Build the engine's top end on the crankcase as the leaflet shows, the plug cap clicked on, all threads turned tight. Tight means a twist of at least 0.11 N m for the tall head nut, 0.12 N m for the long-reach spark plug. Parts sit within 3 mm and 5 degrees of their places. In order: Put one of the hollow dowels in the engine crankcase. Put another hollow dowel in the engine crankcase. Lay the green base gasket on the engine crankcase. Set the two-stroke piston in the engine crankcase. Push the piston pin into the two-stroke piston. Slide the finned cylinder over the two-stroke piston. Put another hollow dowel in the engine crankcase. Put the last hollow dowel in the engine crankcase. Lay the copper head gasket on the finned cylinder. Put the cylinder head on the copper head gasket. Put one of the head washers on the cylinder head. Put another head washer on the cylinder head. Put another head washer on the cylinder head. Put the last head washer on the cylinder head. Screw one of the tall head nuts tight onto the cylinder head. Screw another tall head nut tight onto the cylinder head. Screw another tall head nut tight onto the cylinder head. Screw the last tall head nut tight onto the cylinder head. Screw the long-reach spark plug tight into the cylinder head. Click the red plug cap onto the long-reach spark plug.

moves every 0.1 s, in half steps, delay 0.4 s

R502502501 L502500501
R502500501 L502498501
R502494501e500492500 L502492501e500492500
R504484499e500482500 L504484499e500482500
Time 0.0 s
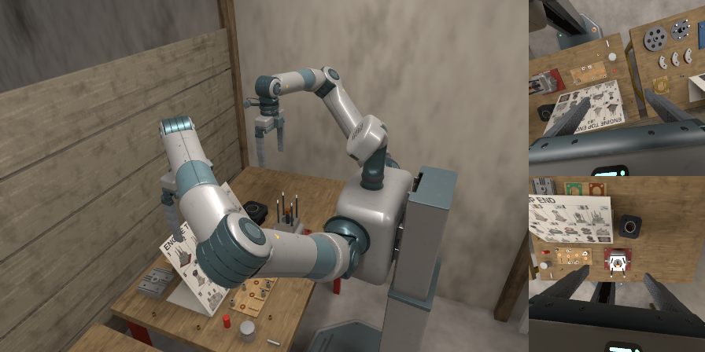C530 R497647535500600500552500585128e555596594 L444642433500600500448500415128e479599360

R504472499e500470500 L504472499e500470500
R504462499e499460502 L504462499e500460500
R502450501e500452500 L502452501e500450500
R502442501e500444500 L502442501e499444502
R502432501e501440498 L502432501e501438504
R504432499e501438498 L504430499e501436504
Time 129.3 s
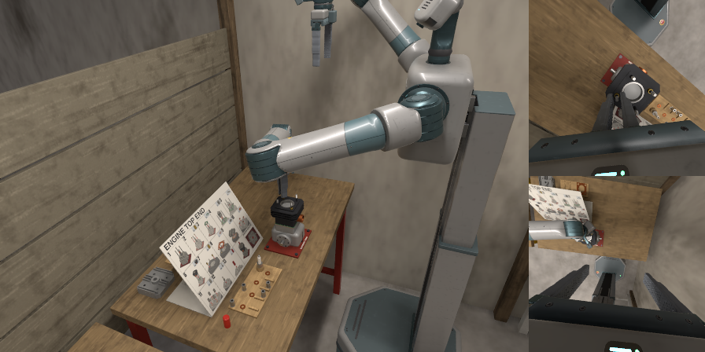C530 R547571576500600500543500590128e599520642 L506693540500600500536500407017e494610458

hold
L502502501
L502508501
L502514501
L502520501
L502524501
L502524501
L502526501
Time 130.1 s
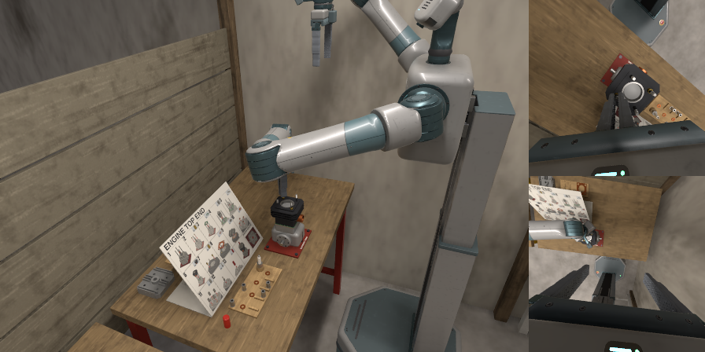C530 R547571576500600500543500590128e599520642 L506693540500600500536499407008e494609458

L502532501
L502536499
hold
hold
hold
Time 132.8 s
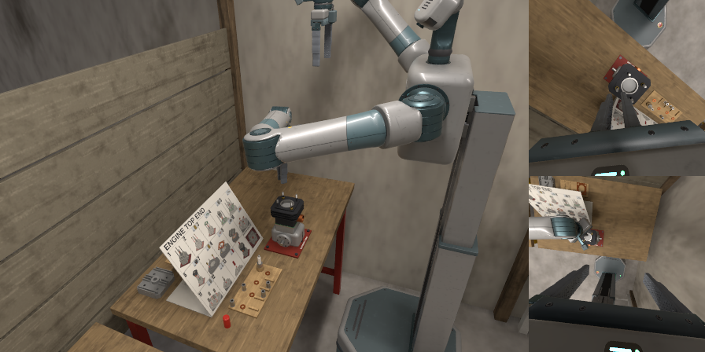C530 R547571576500600500543500590128e599520642 L506675540500600501536501407020e492599457

hold
B502505498
B506515493
B511526487
B515536483
B519545480
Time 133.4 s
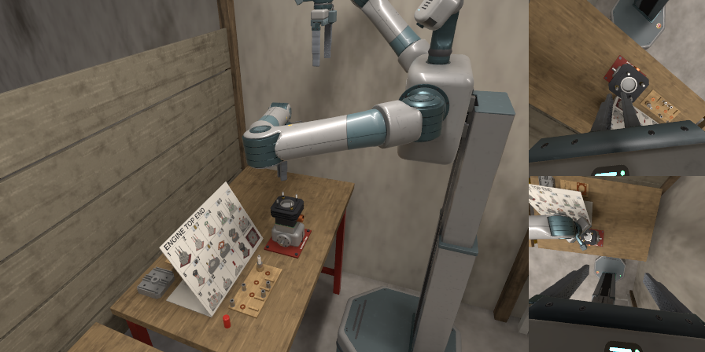C530 R547571576500600500543500590128e599520642 L506672540500600500536500407020e492598457

B522552476
B524557473
B526560471
B527562470
B527562471
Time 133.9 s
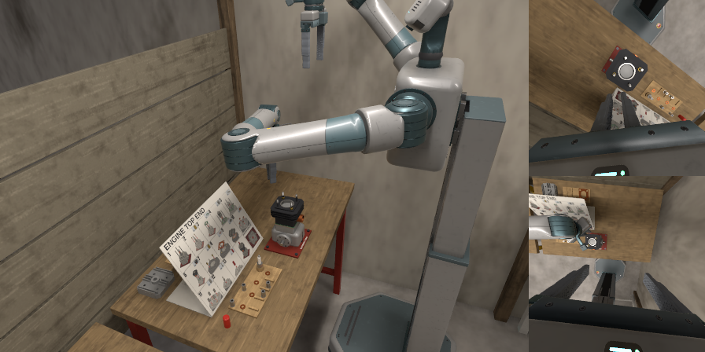C530 R537571569500600500548500588128e593520633 L493673536500600500530500405020e478598453

B525560472
B524556474
B522551476
B518543479
B514534483
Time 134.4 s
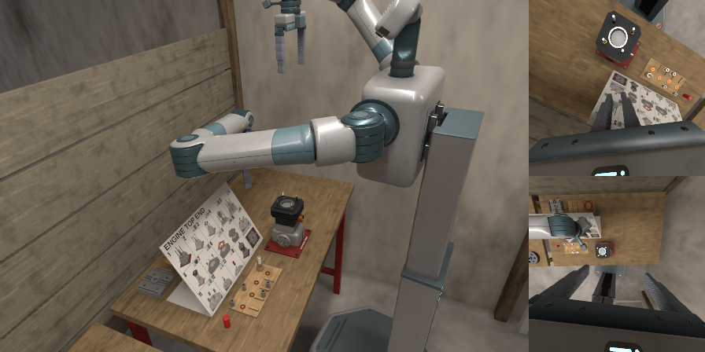C530 R516571557500600500557500582128e579520615 L469673528500600500520500402020e446598448

B510524489
B506514494
hold
hold
hold
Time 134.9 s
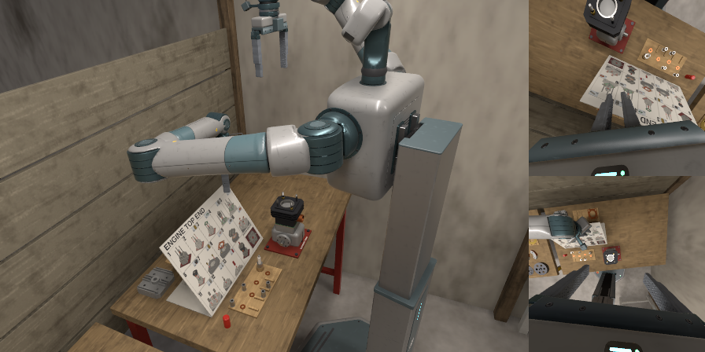C530 R500571549501600500563500578128e567520602 L451673525500600501513501401020e421598447

hold
hold
hold
hold
hold
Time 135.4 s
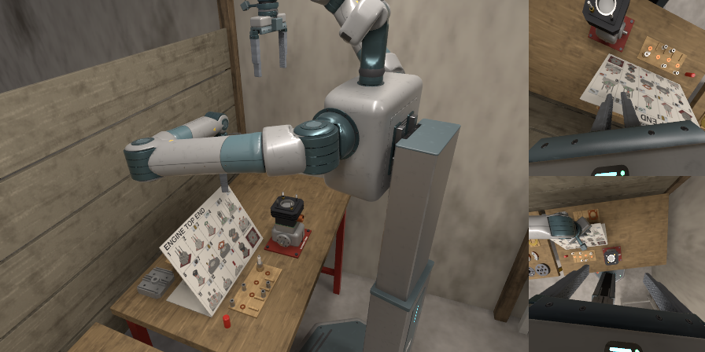C530 R500571550500600500563500577128e565520600 L451672525500600500512500401020e417598447

hold
L488490505500490500500
L470480512500478500500
L436474528500460500500
L405474542500446500540
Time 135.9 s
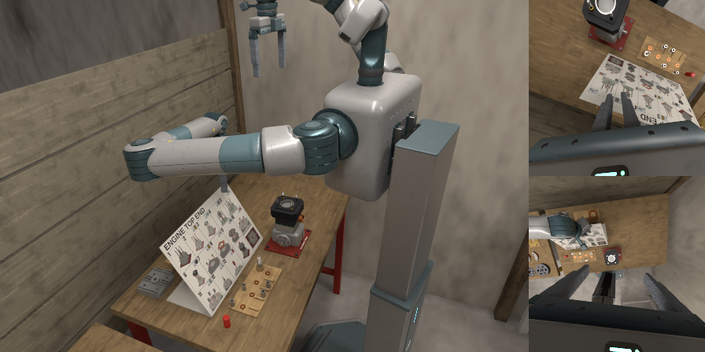C530 R499571549500600500563500577128e565520600 L450673525500600500512500401020e417598447

L381476552500434500540
L370484557500428500540
L367506558499426502540
L374536556501424502500
L398576546501424502500
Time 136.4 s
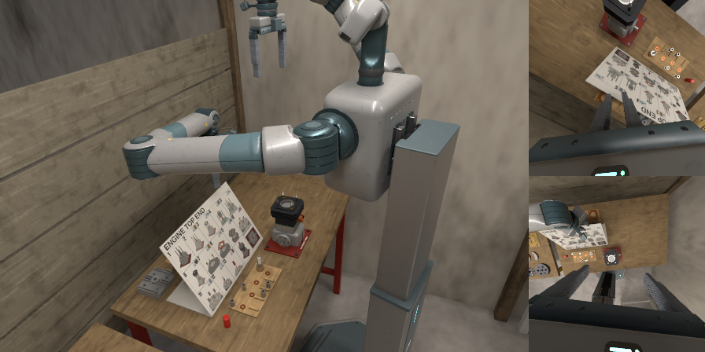C530 R499571549500600500563500577128e565520600 L440669529500600500532500405040e417596447

L422610534501424502500
L451636519501432502500
L472650511501442502500e518574526
L488656505501460502500
L496658501
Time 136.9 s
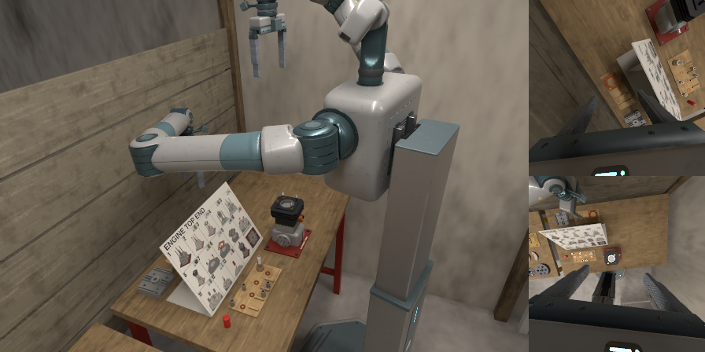C530 R499571549500600500563500577128e565520600 L417674539501600500573499432096e418598454

L500658500
L502658499
L502654499
L502644499
L502620499
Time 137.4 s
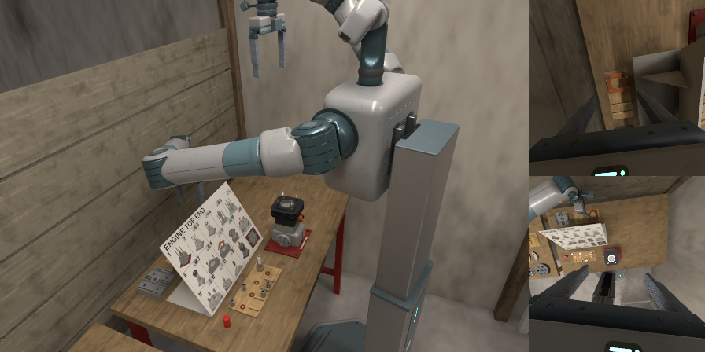C530 R499571549500600500563500577128e565520600 L411702542501600500591499458096e422612460

L502592499
L502556499
hold
L501512498
hold
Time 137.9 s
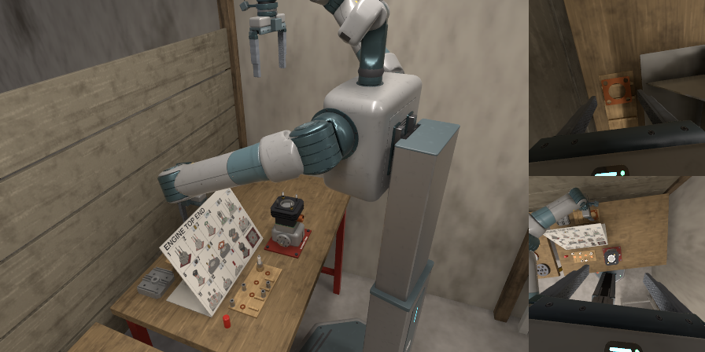C530 R499571549500600500563500577128e565520600 L411729541501600500591499459096e428627465

hold
hold
L501514498
L501528496
L501538496
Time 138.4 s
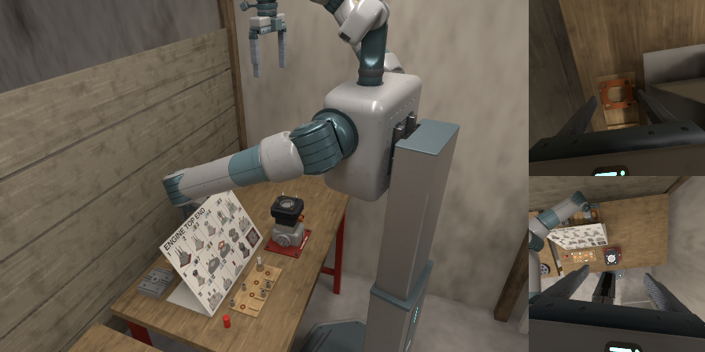C530 R499571549500600500563500577128e565520600 L411735541500600500591500459096e430631466

L503538497
L502528499
hold
hold
hold
hold
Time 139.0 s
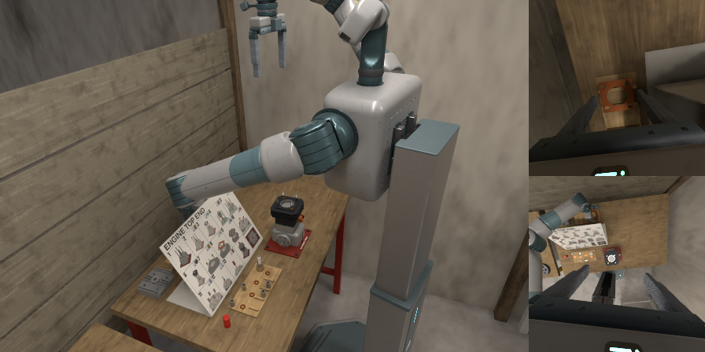C530 R499571549500600500563500577128e565520600 L411739541500600500591500459096e432634467

L502500499500498500496
hold
L502500499500500500496
L501500498
L501500498499500502496
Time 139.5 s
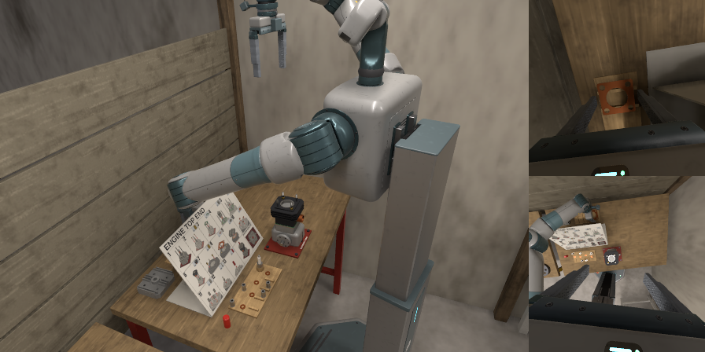C530 R499571549500600500563500577128e565520600 L411741541500600500591500459095e433635468

hold
L502500499500500500496
L502500499500500500500
L502500499500500500496
hold
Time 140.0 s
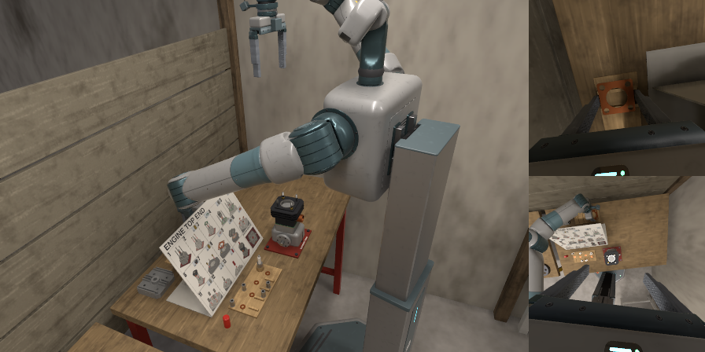C530 R499571549500600500563500577128e565520600 L411741541500600500591500459083e433635468

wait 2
L500480500
L500456500
L500418500
L502388499
L504364499
L503352497
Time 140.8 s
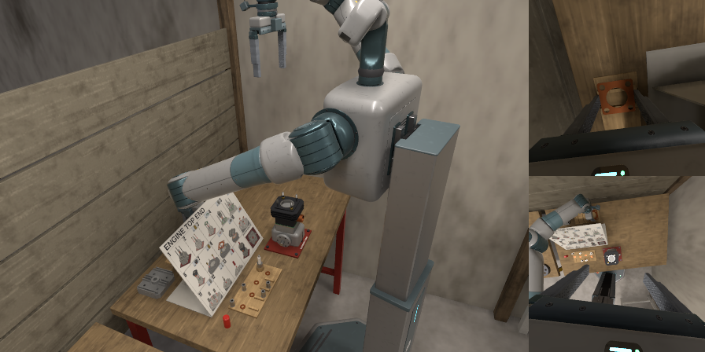C530 R499571549500600500563500577128e565520600 L412741541500600500591500459079e432635468

L503346497
L503344497
L505344497
L509344498
L523348494
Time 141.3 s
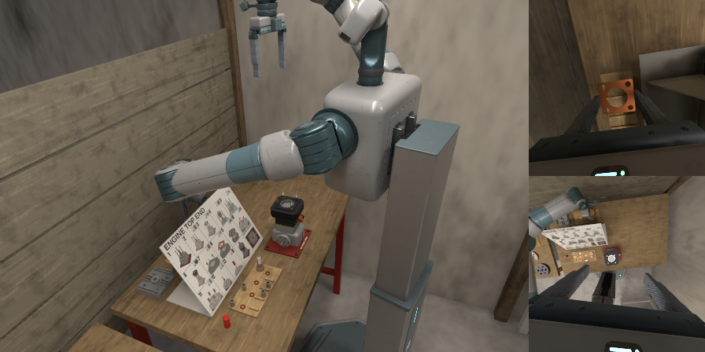C530 R499571549500600500563500577128e565520600 L411720541499600500591501459079e426624462

L541354493
L572374487
L600398483e490444485
L627434478
L643464474
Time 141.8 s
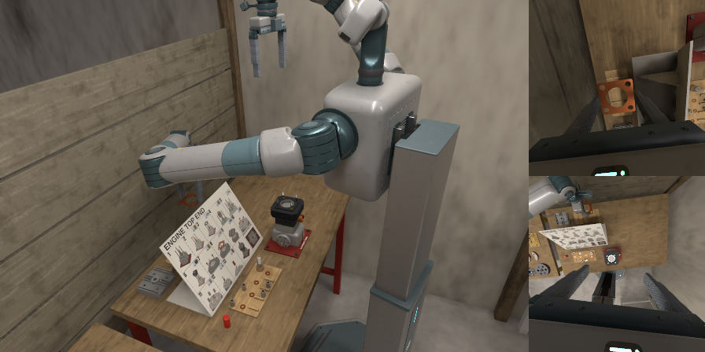C530 R499571549500600500563500577128e565520600 L412690541499600500591501459079e420608457

L651492472
L655510473
L657520474
L657522474
L657522474
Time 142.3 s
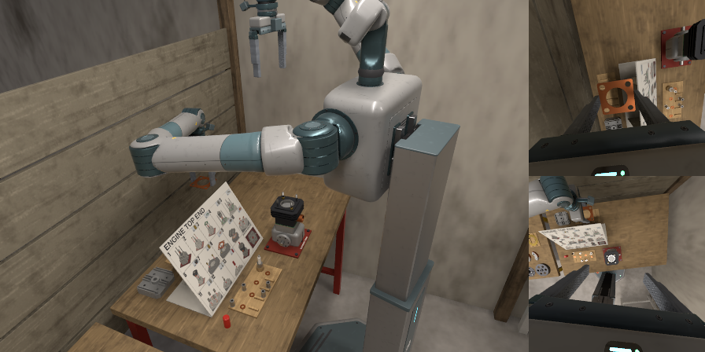C530 R499571549500600500563500577128e565520600 L430672538499600500591501459079e418598454

L656522471e520526555
L656522471e523524565
L655522473501500498500
L655522473
L655524473
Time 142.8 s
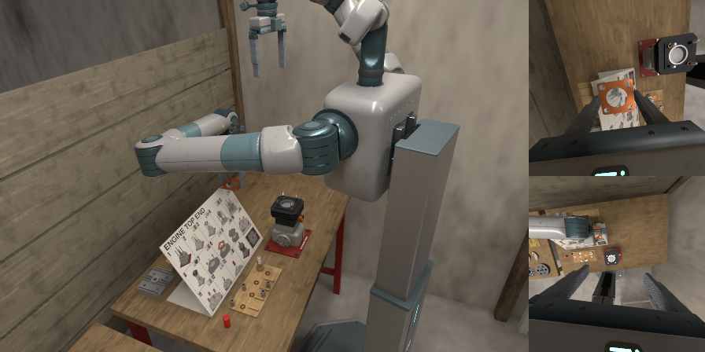C530 R499571549500600500563500577128e565520600 L460674534499600500591501459079e420602460

L646530475
L631538477
L597548482
L560552488
L529540494
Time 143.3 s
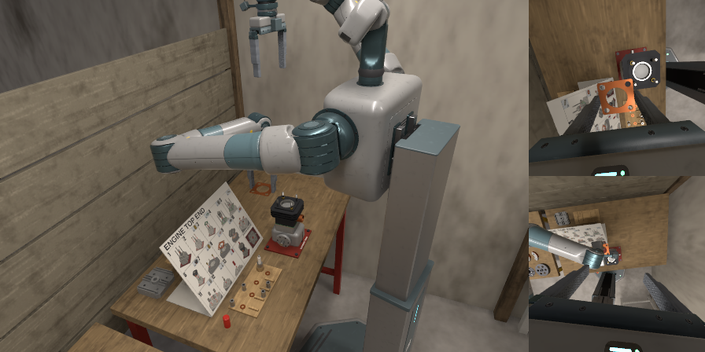C530 R499571549500600500563500577128e565520600 L489678529499600500591501459079e426607474

hold
hold
L502504499
hold
hold
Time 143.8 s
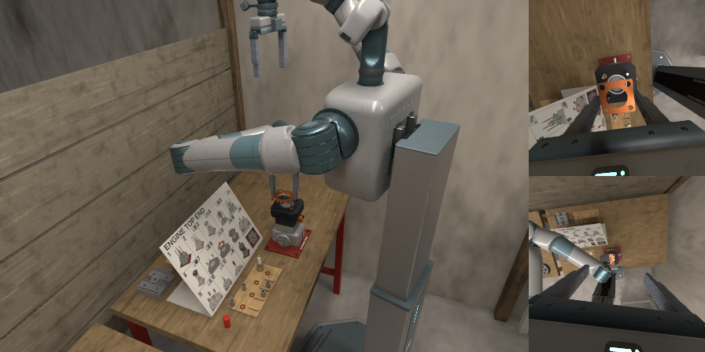C530 R500571549500600500563500577128e565520600 L507686526500600500591500459079e433617485

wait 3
L501500498
hold
hold
L506502510
L511502520
L514504525
L514506523
L508506515
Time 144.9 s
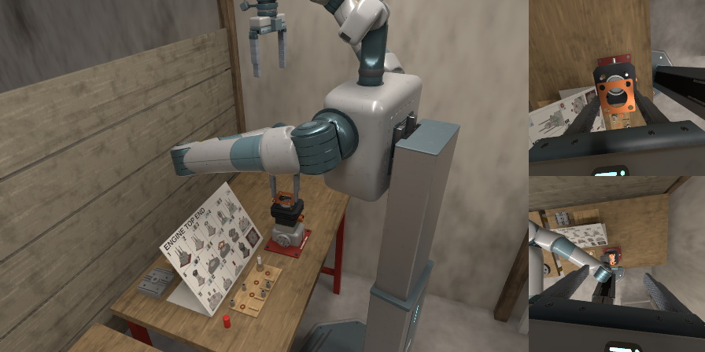C530 R499571549500600500563500577128e565520600 L507687526500600500591500459079e434618485

L506506508
L504514501
L502524499
L501532498
L501534498
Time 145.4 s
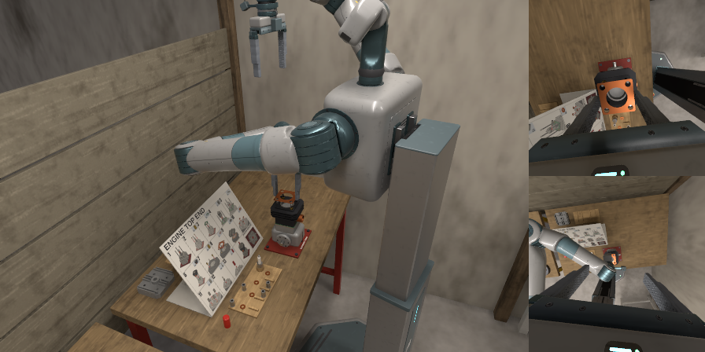C530 R500571549500600500563500577128e565520600 L509688530500600500591500459079e436619488

L501532498
L501528498e501510496
L501522498
L502520499
hold
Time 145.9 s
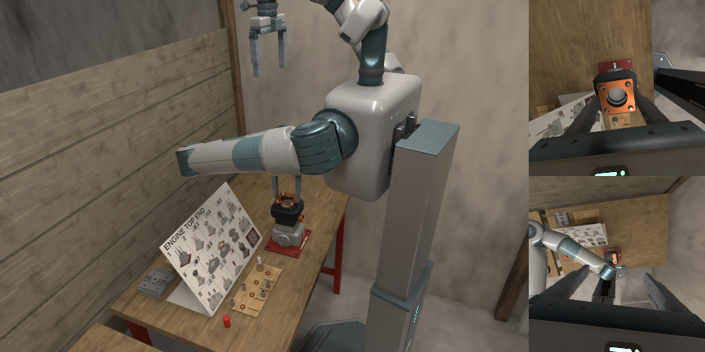C530 R499571549500600500563500577128e565520600 L509692531500600500591500459079e437621488

hold
L501504498
hold
hold
L501502498500500500517
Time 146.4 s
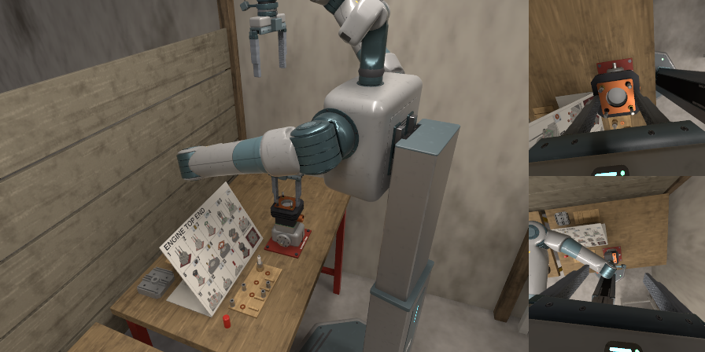C530 R500571549500600500563500577128e565520600 L509696531500600500591500459079e437623487

hold
hold
hold
hold
hold
L501480498
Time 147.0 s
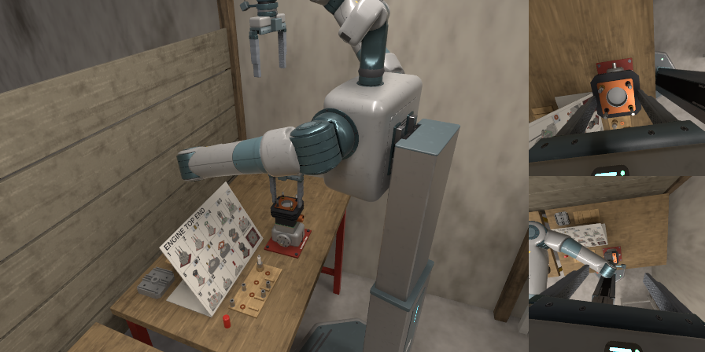C530 R499571549500600500563500577128e565520600 L509697531500600500591500459096e437623487

L501454498500498500500
L495418496500492500500
L486394492500482500500
L454392479500472500500
L421410463500464500532
L387442450500458500500
L369468440500456500500e431464362
L360486438499454502500e433472346
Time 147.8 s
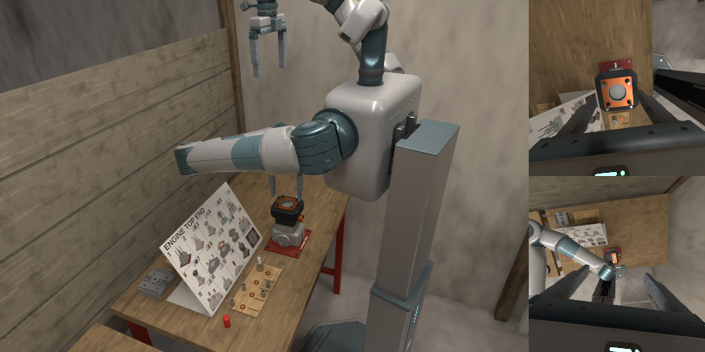C530 R499571549500600500563500577128e565520600 L508687530500600500593500462096e435618488

L358494437499454502500e445474343
L356496436499454502500
L356498436500454500500
L356498436500456500500
L356498436500456500500
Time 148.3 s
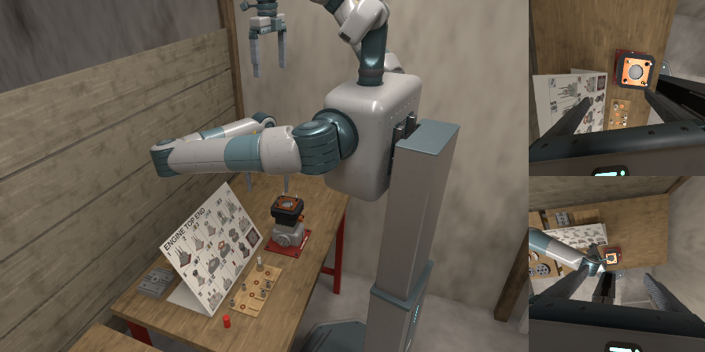C530 R499571549500600500563500577128e565520600 L489675522501600500599499488128e423609468

L356498436499456502500
L356498436499454502500e500480373
L356498436499454502500e505478385
L356498436499454502500e509480394
L356498436499456502500e512482408
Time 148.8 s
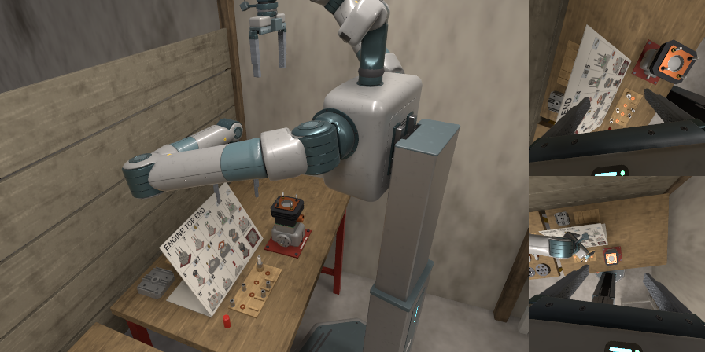C530 R499571549500600500563500577128e565520600 L461674510501600500598499518128e417605437

L356498436499456502500e513486416
L356498436499456502500e513488431
L355498438499454502500e512488441
L357504439499454502500e511492453
L357512439501454502500e511496462
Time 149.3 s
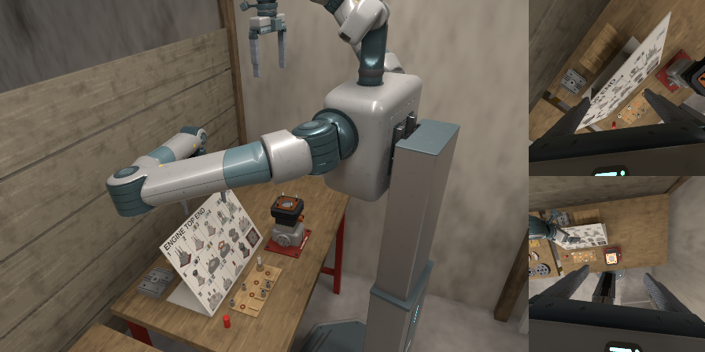C530 R499571549500600500563500577128e565520600 L433674498501600500589499547128e418601414

L364532439501454502500e507502475
L373554443499456502500e506516487
L391586451499456502500e504532499
L413612463499456502500e503546511
L443636475499458502500e502554521
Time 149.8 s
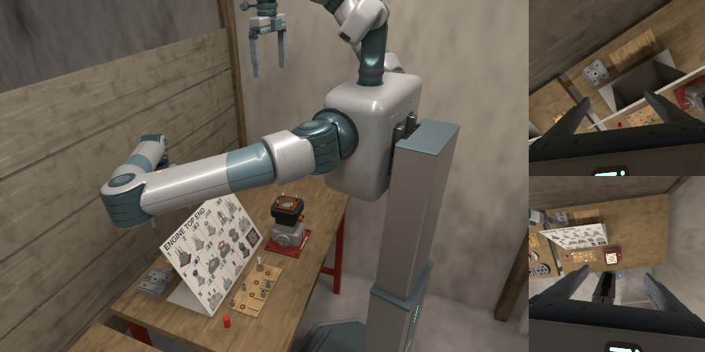C530 R499571549500600500563500577128e565520600 L405674486501600500571499571128e421599403

L466650486499462502500e503560528
L485656494
L497658497
L502656501
L504646501501498502500
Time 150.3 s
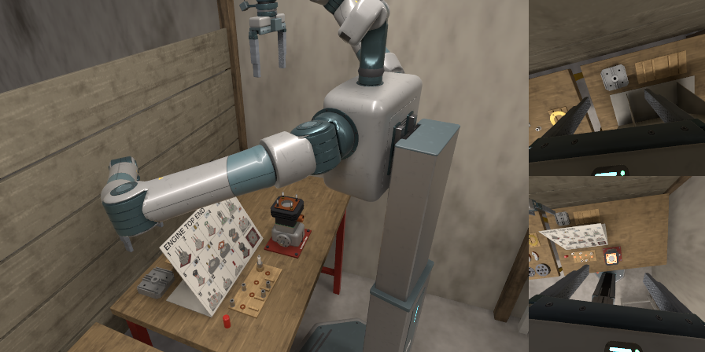C530 R499571549500600500563500577128e565520600 L384690476501600500547499588128e421605402

L504622501
L504592501
L502558499
hold
L502512499
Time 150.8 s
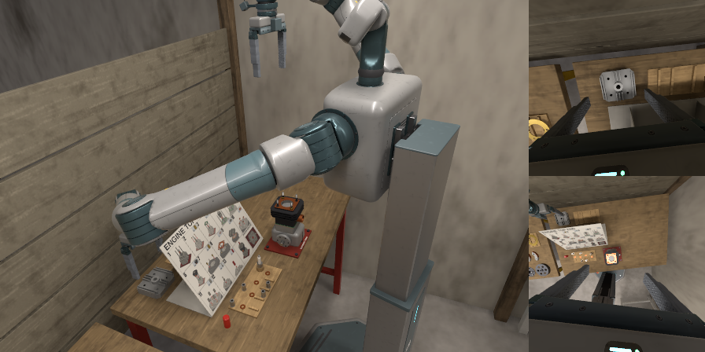C530 R499571549500600500563500577128e565520600 L382719476501600500537500593128e422618409

hold
hold
hold
hold
hold
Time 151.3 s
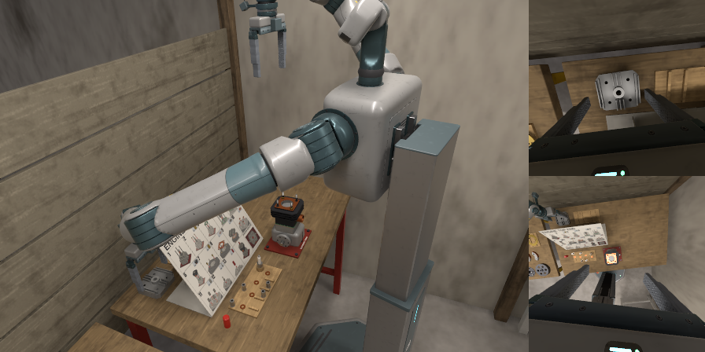C530 R499571549500600500563500577128e565520600 L382731476500600500536500593128e424624413

L502498501
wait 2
L503514505
L502528509
L502548509
L500558508
L501556504
L502548501
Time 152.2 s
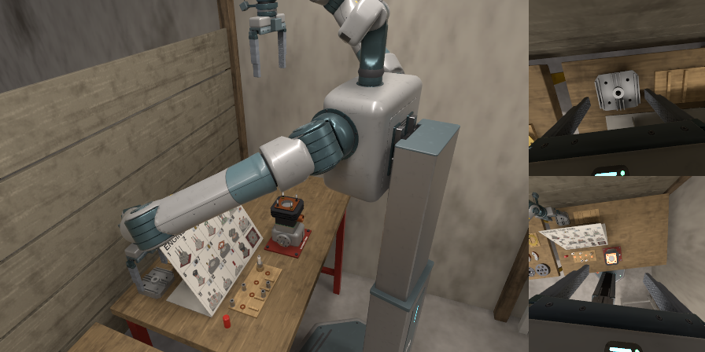C530 R499571549500600500563500577128e565520600 L382732476500600500537500593128e424625413

L502530501
hold
hold
hold
L502500499499502502460
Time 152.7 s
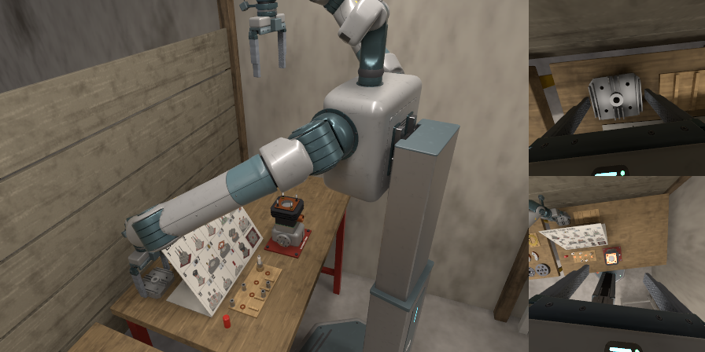C530 R499571549500600500563500577128e565520600 L382742477500600500536500593128e425630418

L502500499499502502460
L502500501500500500460
L502500501500500500490
L502500501500500500490
L502500501500500500490
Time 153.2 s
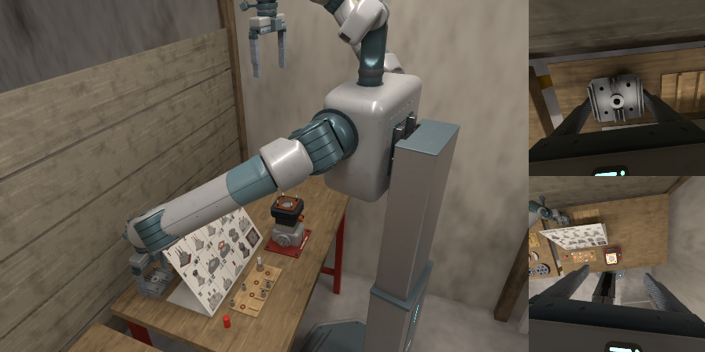C530 R499571549500600500563500577128e565520600 L382743477500600500537500593112e425631419

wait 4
L502482499
L501460498
L501424498
L500394500
L502368499e480428461
L504358501
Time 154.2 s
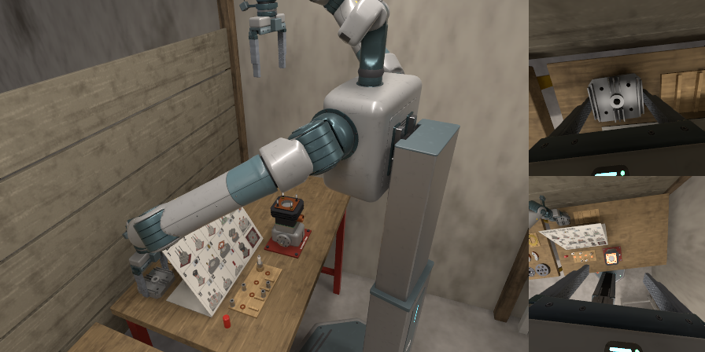C530 R499571549500600500563500577128e565520600 L382743477500600500537500593112e425631419

L502352501
L504352499
L502352499
L504350501
L504350501
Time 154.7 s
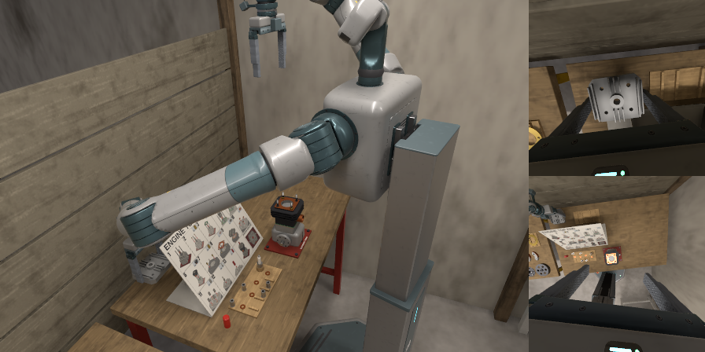C530 R499571549500600500563500577128e565520600 L382722477500600500537500593112e423621412

L504352501
L504358501
L502366499e494442490
L502390499
L504416499
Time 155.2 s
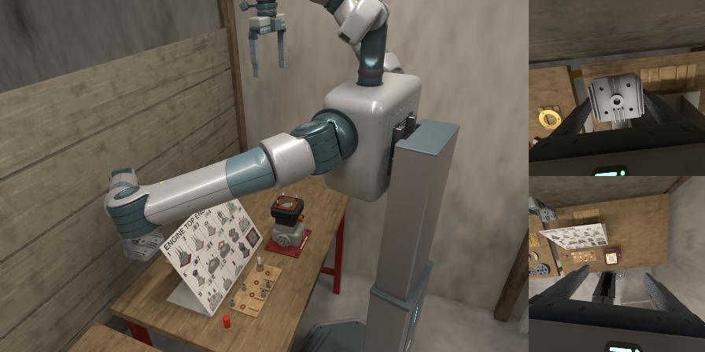C530 R499571549500600500563500577128e565520600 L382697477500600500537500593112e421608404

L504448499
hold
L502486501
hold
hold
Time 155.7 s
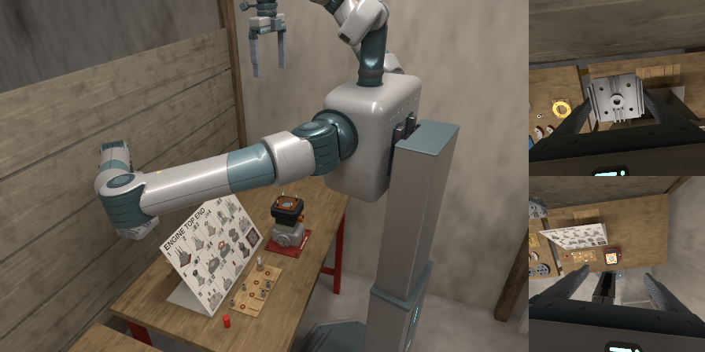C530 R499571549500600500563500577128e565520600 L382673477500600500537500593112e421599402

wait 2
B497494505
B492482513
B486469522
B482458529
B478449535
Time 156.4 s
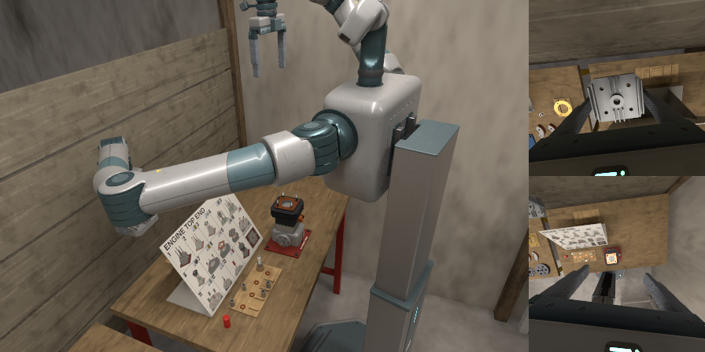C530 R499571549500600500563500577128e565520600 L382670477500600500537500593112e421597402

B476443539
L502498501 B476441541
B476442541
B478446539
B480453534
